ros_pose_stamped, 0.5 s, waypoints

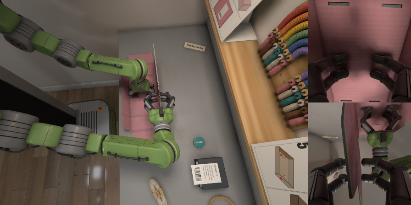R 633 -113 197, 5 95 -31, -100 6 3, 11, tips 18 -15 127, 18 11 126, -18 11 126, -18 -13 126. L 558 -10 1, 0 0 -100, 100 -4 0, 45, tips 18 31 131, 18 -30 131, -18 -30 131, -18 30 131. Base. Camera 595 -368 799, 3 35 -94, 99 -14 -2
right_pose: {position: {x: 0.6330, y: -0.1130, z: 0.1966}, orientation: {x: -0.548, y: 0.596, z: 0.409, w: 0.420}}
right_gripper: {position: 0.0106}
right_thumb: {thumb_x: 0.0183, thumb_y: -0.0155, thumb_z: 0.1273}
right_index: {index_x: 0.0184, index_y: 0.0111, index_z: 0.1257}
right_middle: {middle_x: -0.0184, middle_y: 0.0106, middle_z: 0.1259}
right_ring: {ring_x: -0.0184, ring_y: -0.0131, ring_z: 0.1262}
left_pose: {position: {x: 0.5585, y: -0.0104, z: 0.0008}, orientation: {x: 0.721, y: 0.693, z: 0.001, w: 0.002}}
left_gripper: {position: 0.0453}
left_thumb: {thumb_x: 0.0181, thumb_y: 0.0308, thumb_z: 0.1310}
left_index: {index_x: 0.0184, index_y: -0.0305, index_z: 0.1305}
left_middle: {middle_x: -0.0184, middle_y: -0.0301, middle_z: 0.1306}
left_ring: {ring_x: -0.0184, ring_y: 0.0300, ring_z: 0.1307}
base: {forward: 0.0000, left: 0.0000, turn_left: 0.000}

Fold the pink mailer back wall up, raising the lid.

right_pose: {position: {x: 0.6267, y: -0.1109, z: 0.1965}, orientation: {x: -0.562, y: 0.590, z: 0.402, w: 0.418}}
right_gripper: {position: 0.0116}
right_thumb: {thumb_x: 0.0183, thumb_y: -0.0137, thumb_z: 0.1287}
right_index: {index_x: 0.0184, index_y: 0.0114, index_z: 0.1283}
right_middle: {middle_x: -0.0184, middle_y: 0.0107, middle_z: 0.1285}
right_ring: {ring_x: -0.0184, ring_y: -0.0120, ring_z: 0.1279}
left_pose: {position: {x: 0.5560, y: -0.0094, z: -0.0107}, orientation: {x: 0.720, y: 0.694, z: 0.002, w: 0.000}}
left_gripper: {position: 0.0461}
left_thumb: {thumb_x: 0.0181, thumb_y: 0.0309, thumb_z: 0.1310}
left_index: {index_x: 0.0184, index_y: -0.0306, index_z: 0.1320}
left_middle: {middle_x: -0.0184, middle_y: -0.0335, middle_z: 0.1336}
left_ring: {ring_x: -0.0184, ring_y: 0.0354, ring_z: 0.1327}
base: {forward: -0.0006, left: 0.0002, turn_left: 0.000}
